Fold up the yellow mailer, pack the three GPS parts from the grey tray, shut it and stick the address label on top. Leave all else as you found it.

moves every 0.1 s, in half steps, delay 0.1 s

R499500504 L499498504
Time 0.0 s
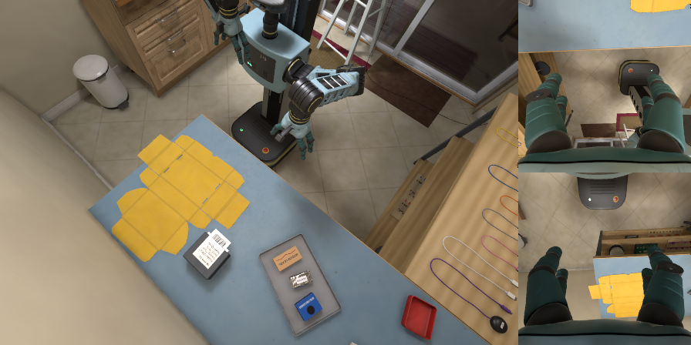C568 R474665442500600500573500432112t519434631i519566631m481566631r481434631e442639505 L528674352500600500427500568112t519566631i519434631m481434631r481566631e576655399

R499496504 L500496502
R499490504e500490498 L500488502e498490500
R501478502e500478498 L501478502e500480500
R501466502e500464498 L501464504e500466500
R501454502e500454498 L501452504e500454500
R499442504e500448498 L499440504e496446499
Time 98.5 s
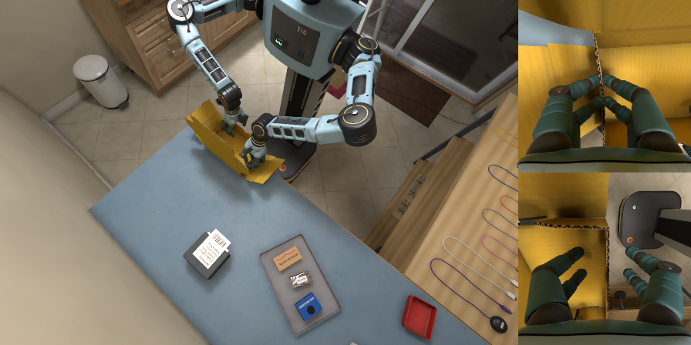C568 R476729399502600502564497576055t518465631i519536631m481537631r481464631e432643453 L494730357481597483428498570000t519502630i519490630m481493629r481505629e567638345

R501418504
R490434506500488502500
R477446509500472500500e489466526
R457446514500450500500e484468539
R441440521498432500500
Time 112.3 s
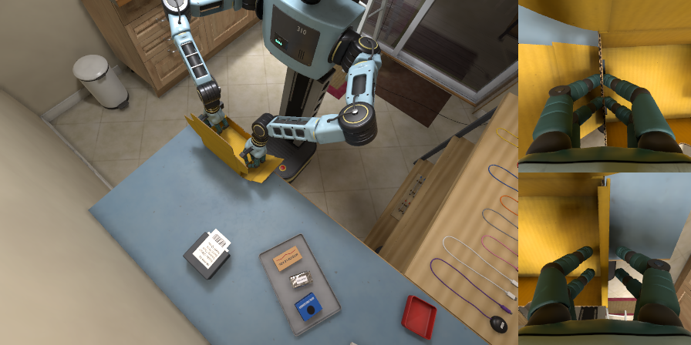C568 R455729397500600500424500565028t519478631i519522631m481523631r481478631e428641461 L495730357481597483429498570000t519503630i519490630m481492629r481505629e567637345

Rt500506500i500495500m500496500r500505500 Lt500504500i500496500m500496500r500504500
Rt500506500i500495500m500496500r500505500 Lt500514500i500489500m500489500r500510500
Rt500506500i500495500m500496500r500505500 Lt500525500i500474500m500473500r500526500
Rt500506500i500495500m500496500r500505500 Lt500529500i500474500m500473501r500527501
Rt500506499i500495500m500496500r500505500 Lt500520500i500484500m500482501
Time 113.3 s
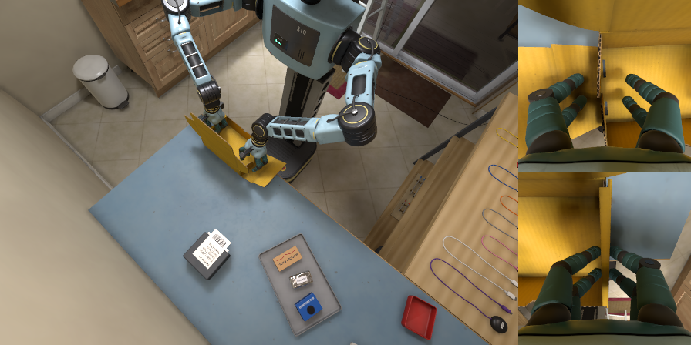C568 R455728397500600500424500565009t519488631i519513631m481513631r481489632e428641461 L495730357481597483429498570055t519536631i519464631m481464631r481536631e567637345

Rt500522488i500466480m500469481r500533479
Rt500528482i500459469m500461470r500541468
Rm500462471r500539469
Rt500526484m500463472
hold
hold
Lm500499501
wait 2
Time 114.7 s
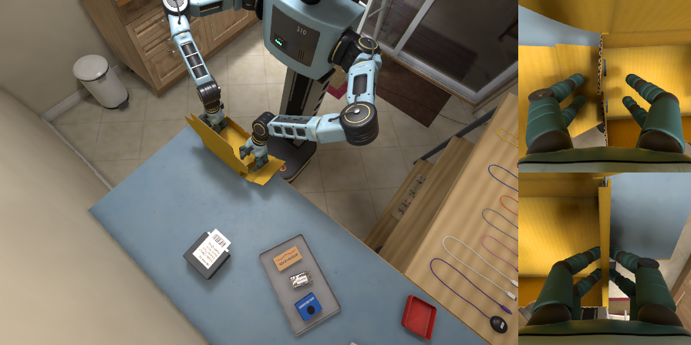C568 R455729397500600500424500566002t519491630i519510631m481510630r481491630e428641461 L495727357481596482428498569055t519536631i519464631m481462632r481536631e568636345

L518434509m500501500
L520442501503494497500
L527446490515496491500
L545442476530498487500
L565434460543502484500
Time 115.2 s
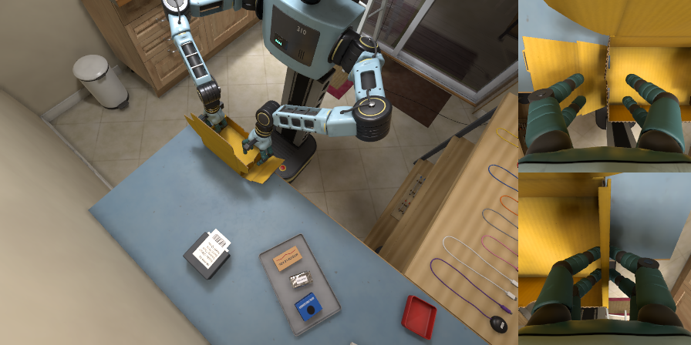C568 R455729397500600500424500565002t519491630i519510631m481510630r481491630e428641461 L499715358483597482425499566055t519536631i519464631m481464631r481536631e574630345

L589440454549504491500e614500505
L608458454547504503500e641520514
L620484455538502513500e650534526
L624504454529502517500
L615518452519500515500
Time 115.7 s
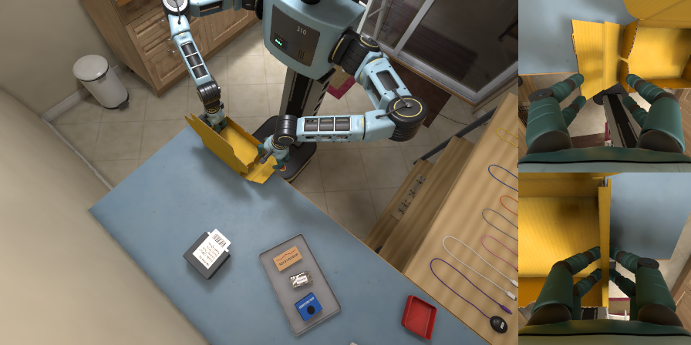C568 R455729397500600500424500565002t519491630i519510631m481510630r481491630e428641461 L516705350486598510426483564055t519536631i519464631m481464631r481536631e598631346

L594524453
Ri500460468r500538470 L565524462
L536516478
hold
hold
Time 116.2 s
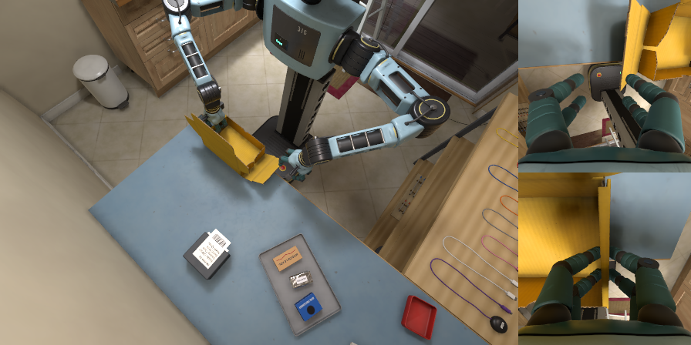C568 R456729397500600500424500565002t519491630i519510631m481510630r481491630e428641461 L533709342479596518427472563055t519536631i519464631m481464631r481536631e616638353

hold
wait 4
L497496503
hold
hold
hold
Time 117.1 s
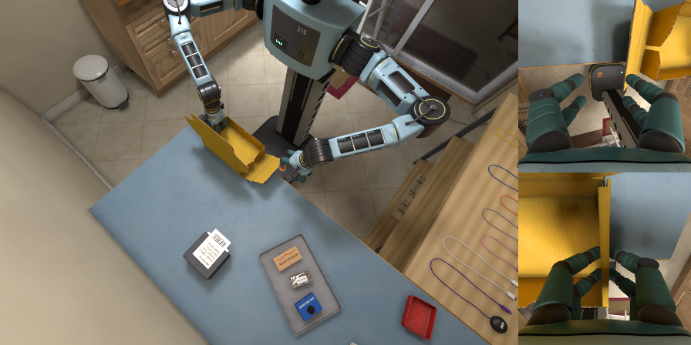C568 R456729397500600500424500565002t519491630i519510631m481510630r481491630e428641461 L533709341479596518427473563055t519536631i519464631m481464631r481536631e616638353

hold
L507514498501500502500
L514530493505500505500
L519552490506500508500
L516566494508500510500
L494570507
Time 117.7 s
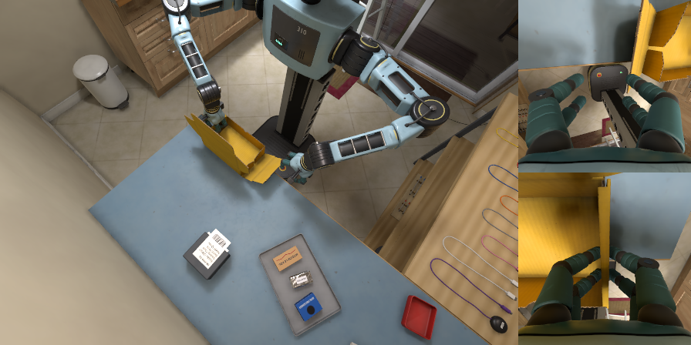C568 R456729397500600500424500565002t519491630i519510631m481510630r481491630e428641461 L534712340477595520428470562055t519536631i519464631m481464631r481536631e617640354

L468562523
L442538533
L429512538
L421486536
L418472533
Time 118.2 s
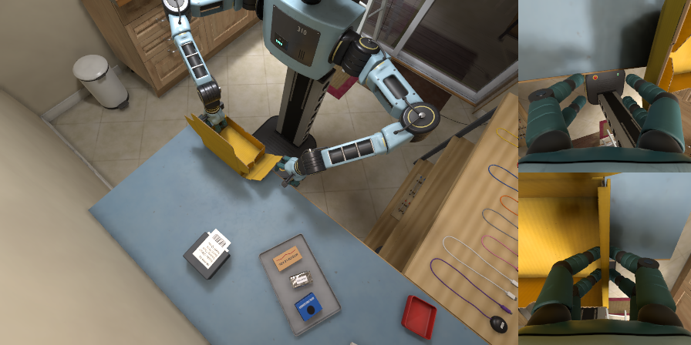C568 R456729397500600500424500565002t519491630i519510631m481510630r481491630e428641461 L528723343474594522429466561055t519536631i519464631m481464631r481536631e610641350

L416466533
L417466535
L421470545499500498500
Rt500525484i500460467m500463473 L426476552495500495500
L433484554489500487500
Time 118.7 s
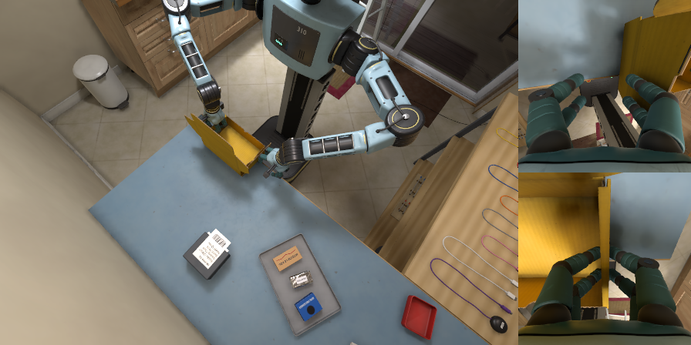C568 R456729397500600500424500565002t519491630i519510631m481510630r481491630e428641461 L512718350475594522428467561055t519536631i519464631m481464631r481536631e597639345

L440494553482500481500
L447510549477500476500
L454528544474500473500t500502501
L465548535474500473500t500504501r500504501
L478562523476500473500t500504501r500504501
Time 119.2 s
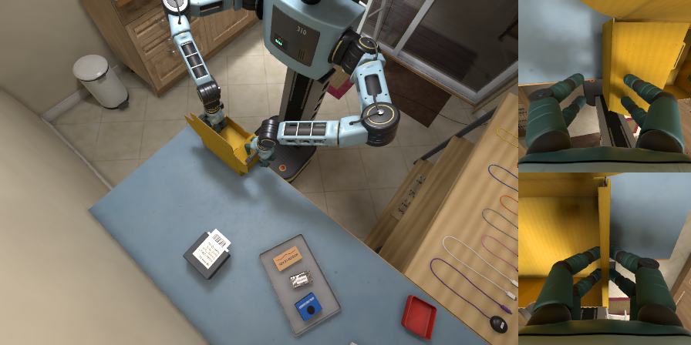C568 R455729397500600500425499566002t519491630i519510630m481510630r481491630e428641461 L500717359487599511425483564052t519533630i519464631m481464631r481533630e578635344

L491572510482500481500t500504500
L501570502t500503500r500501500
L504554499
L506532499r500499500
Li500502500m500502500
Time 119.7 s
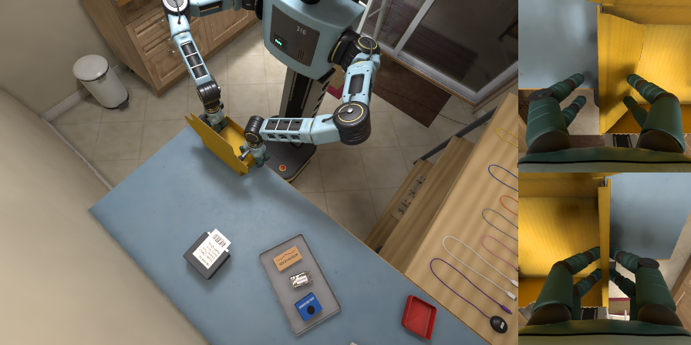C568 R455729397500600500424500566002t519491630i519510630m481510630r481491630e428641461 L498730361499600501424499565057t519538631i519464631m481464631r481537631e564638346

Lt500495500i500507500m500507500r500492500
Lt500493499i500509499m500509499r500490499
Li500508499m500509499
Lt500493499i500508499m500508499r500490499
Lt500494500i500507499m500507499r500490499
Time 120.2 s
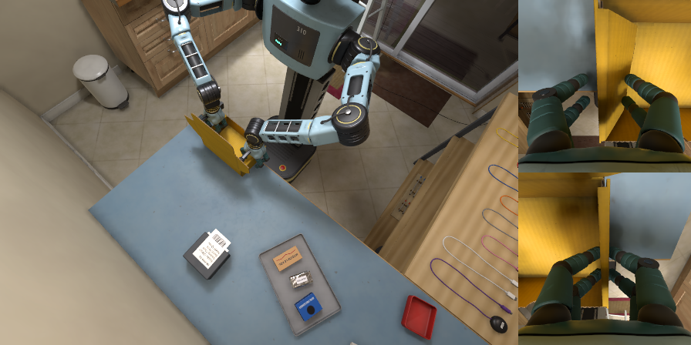C568 R456729397500600500424500565002t519491630i519510630m481510630r481491631e428641461 L498731361499600500424499565046t519534631i519472630m481471631r481533631e563639346

Lt500494500r500490499
L502500500t500494499i500505499m500505499r500490498
Lt500494499i500505499m500505499r500490498
L502502499i500504500
L502502499t500495500i500504500m500504500r500492499
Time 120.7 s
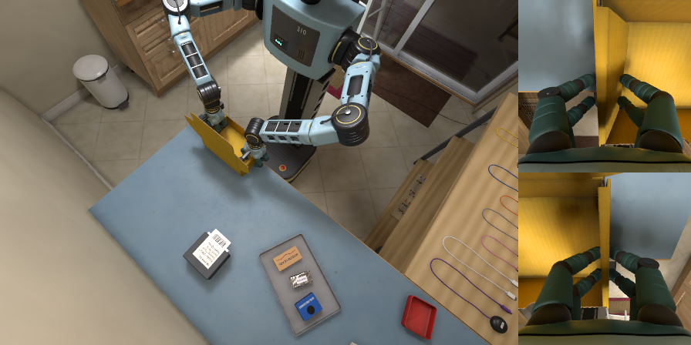C568 R456729397500600500424500565002t519491630i519510630m481510630r481491630e428641461 L498732361499600500424500565031t519527630i519479629m481479629r481527630e563639346

L502504499t500496500i500504500m500504500r500492499
L502506500t500495499i500505499m500505499r500490498
L502508500t500494499i500506499m500506499r500489498e489500503
L502508500t500493499i500507498m500507498r500487497e489500503
L504508501t500492499i500508498m500508498r500487497
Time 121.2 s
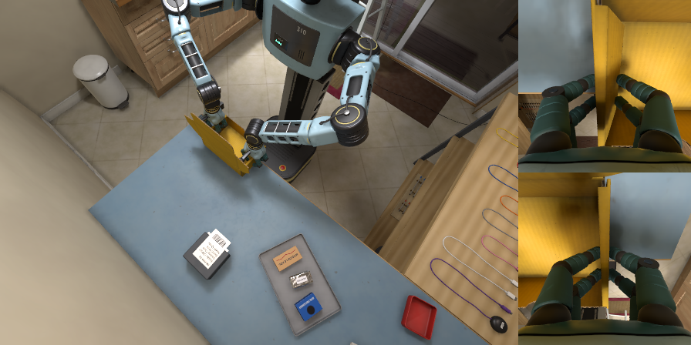C568 R456729397500600500424500565002t519491630i519510630m481510630r481491631e428641461 L498733361499600500424499565022t519522630i519484629m481484629r481522630e563640346

L504508499i500510497m500509497r500486496
Rt500525485i500460466m500464474 L504510499500500498500t500492498i500511496m500511496r500486495
L504512499i500513495m500512496r500485495
L504512499502500500500t500491497m500513495r500484494
L504512499i500515494m500514494r500483494
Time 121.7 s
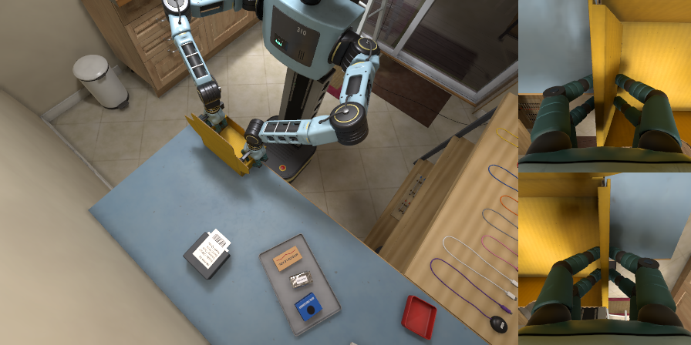C568 R456729397500600500424500566002t519491630i519510630m481510630r481491631e428642461 L498733361499600500424499565019t519520630i519485629m481485629r481520630e562639346

L504512499503500503500t500490497m500515494r500481494
L504510499503500503500t500489497i500517493m500516493r500480493
L504510499505500503500t500488496i500518492m500517492r500479492
L504508499505500503500i500519491m500518492r500478491
L504508499503500505500t500487496i500520491m500519492r500477491
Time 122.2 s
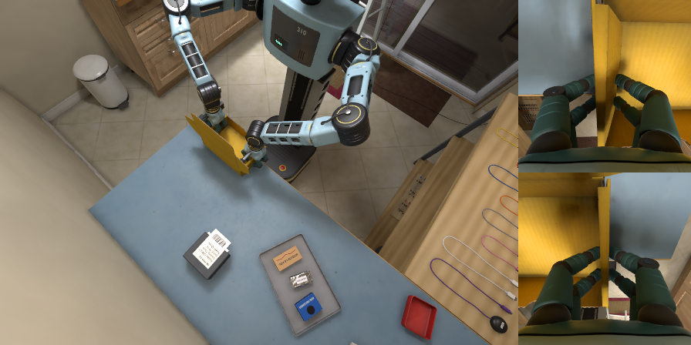C568 R456729397500600500425500566002t519491630i519510630m481510630r481491631e428642461 L498733361497600502424496565018t519520630i519486629m481486628r481520630e564640345

L504508499503500505500t500486495i500520490m500520491r500476490
Lt500485495i500521490m500520490r500475489
Li500521490m500521490r500475489
Li500521489m500520489
Lt500487495i500521489m500520490r500477488
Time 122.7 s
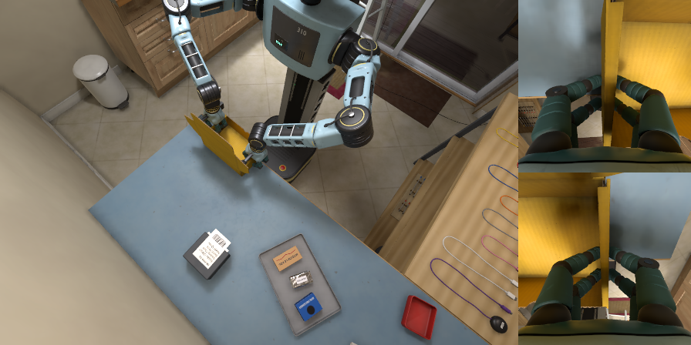C568 R455729397500600500425500566002t519491630i519510630m481510630r481491630e428642461 L498734361495600504424493565004t519512627i519492626m481492626r481511627e566640345

Lt500486494i500522489m500521489r500475487
L499502504t500485494i500522488m500522489r500474486
R492498490 L489502493t500485493i500524486m500524487r500473485
R480498472 L475502477i500525484m500525485r500473483
R467498459 L462502460t500484492i500526484m500526484r500472482
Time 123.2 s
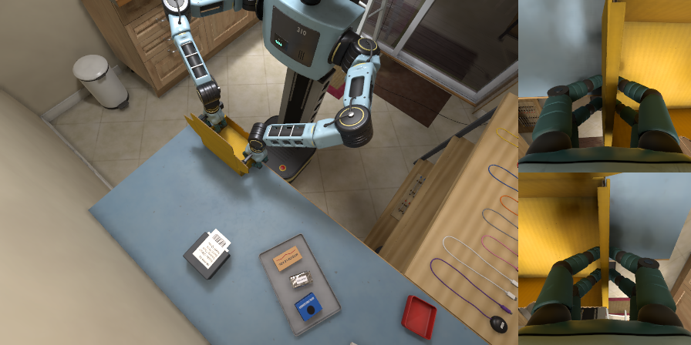C568 R455728397500600500424500566002t519491630i519510630m481510630r481491630e428642461 L498734360495600504424493565003t519511628i519492627m481492627r481511628e566640345

R461500449 L456502452t500483491i500527483m500526483r500471481
R467500457 L464502460i500528482m500527482r500470480
L477502476t500482490i500528481m500528481r500469479
Lt500481489i500529480m500529480r500468478
hold
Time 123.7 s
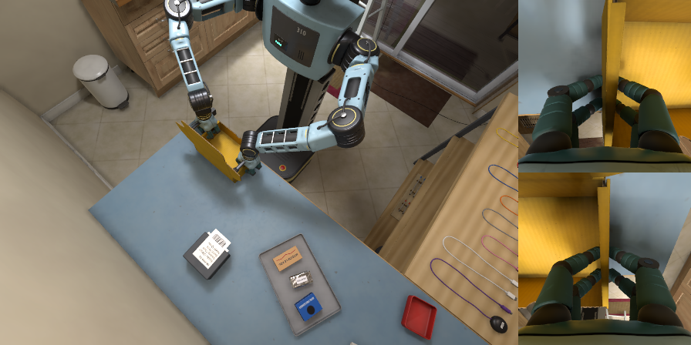C568 R448729389500600501424499566002t519491630i519510630m481510630r481491630e430644457 L491734353495600505424493565003t519511628i519492627m481492627r481511628e562642346

Lt500480489i500530479m500530479r500467477
hold
B501501500
B504508500
Ri500459465 B510519500
B517531500
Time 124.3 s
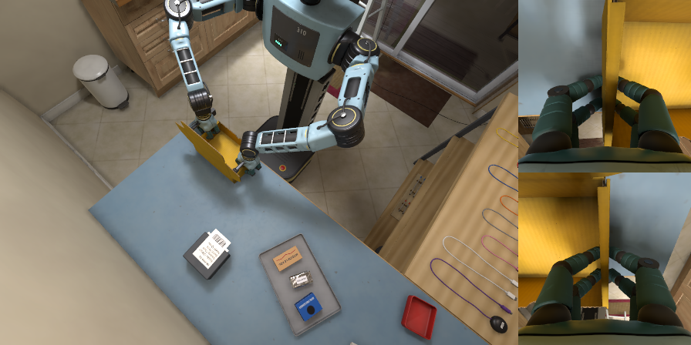C568 R448728389500600500424500566002t519491630i519510630m481510630r481491630e430644456 L491734352495600504424493565003t519511628i519492627m481492627r481511628e562643345

B524541500
B528549500
B531555499
B533558499
B533558499
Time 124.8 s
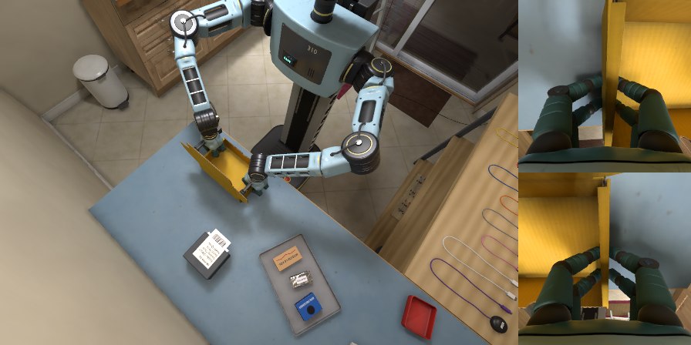C568 R457729365500600500425499566002t519491630i519510630m481510630r481491630e439644433 L500734329495600505424493565003t519511628i519492627m481492627r481511628e570643322

B531555500
B527549500
L501502504500500500500 B523541500
B517530500
L498502508 B511519500
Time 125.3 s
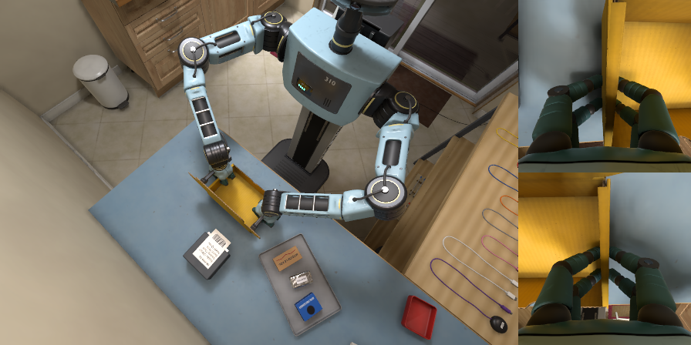C568 R467729336499600501425499566002t519491630i519510630m481510630r481491630e449643405 L510734300494600505424493565003t519511628i519492627m481492627r481511628e580642294

hold
hold
hold
hold
hold
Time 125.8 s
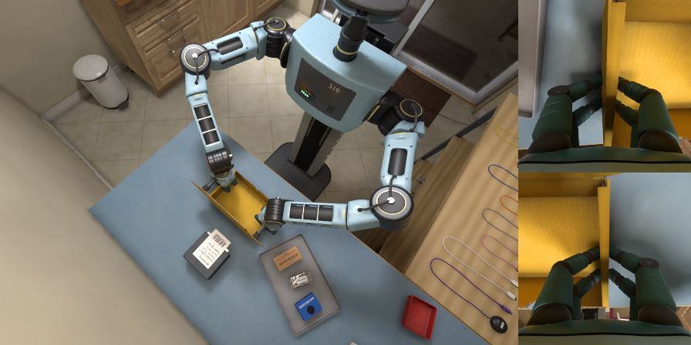C568 R469728332500600500425500566002t519491630i519510630m481510630r481491630e451644400 L512734295495600504424493565003t519511628i519492627m481492627r481511628e582643288

Lt500482490i500528481m500528481r500469479
Lt500492496i500514493m500514493r500485492
Lt500501500i500499500m500499500r500501500
Lt500503500i500497500m500497500r500503500
Lt500504500i500496500m500496500r500504500
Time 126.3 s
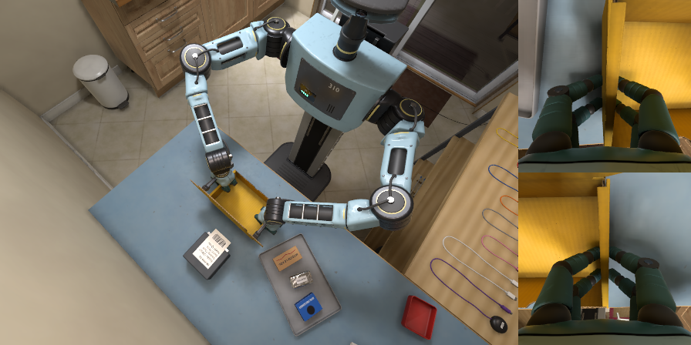C568 R469728332500600500425499566002t519491630i519510630m481510630r481491630e451644400 L512734295495600505424493565004t519512628i519492627m481491627r481512628e582643288

Lt500504500i500497500m500496500r500504500
Lt500502500i500498500
hold
Li500499500
L501488502
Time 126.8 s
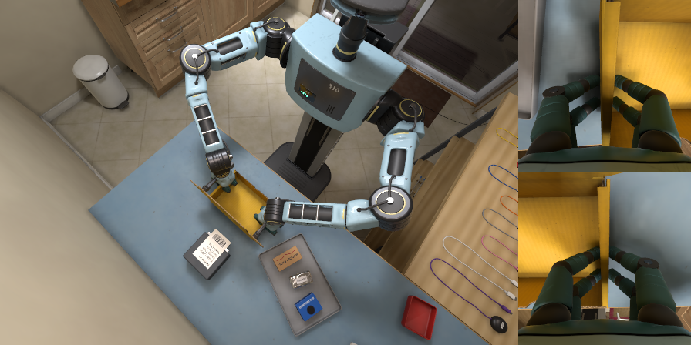C568 R469729332500600500425500566002t519491630i519510630m481510630r481491630e451644400 L512734295495600505424493565013t519516628i519487627m481486627r481516629e582643288

L500472502499500498500
L498450501495500495500
L497430503494502492500i500501500
L500420500494502492500m500501500
L505420495494502492500
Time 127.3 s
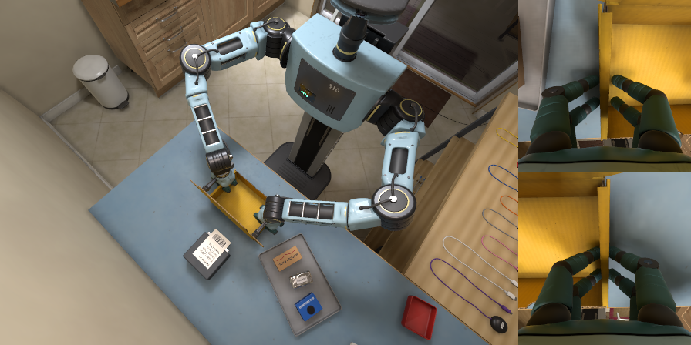C568 R469729331500600500425500566002t519491630i519510630m481510630r481491630e451644400 L511728295497600503424495565014t519516628i519486628m481486627r481517629e582640288

L516442485
L524472477i500499500m500499500
L524500479t500503502i500495502m500495502r500503501
L516516485t500505503i500493503m500493503r500505502
L508524494i500493503m500493503r500505502
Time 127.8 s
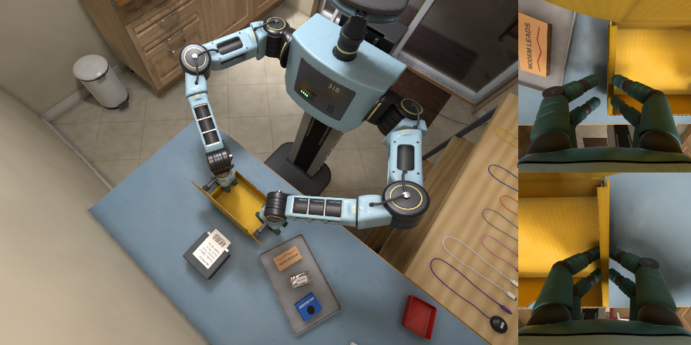C568 R469729332500600500425500566002t519491630i519510630m481510630r481491630e451644400 L514719292500600500425500566015t519517628i519485628m481485628r481517629e585635288

Ri500459464m500464475r500538471 L502524499t500504501i500495502m500494502
L502524500t500504501r500504501
L502524500i500498500
Lt500505502m500499500r500505502
hold
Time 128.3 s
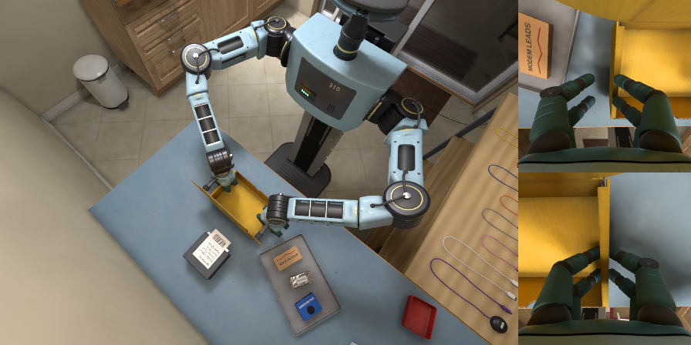C568 R469728332500600500425500566002t519491630i519510630m481510630r481491631e451644400 L514720292499600500425499566025t518520629i519479631m481478631r481520629e586636288

Lt500506502r500506503
Lt500506502r500507503
Rt500517491i500469479m500475485r500527483 L504516501t500517502i500491500m500491500r500517503
Rt500504498i500492496m500494497r500507497 L504506501t501529501i500481500m500482500r500530502
R498494500t500498500i500502500m500502500r500498500 L502492500t501533500r500534501
R500482500t500497500i500504500m500503500r500496500 L500480502t500518499m500488500r500535500
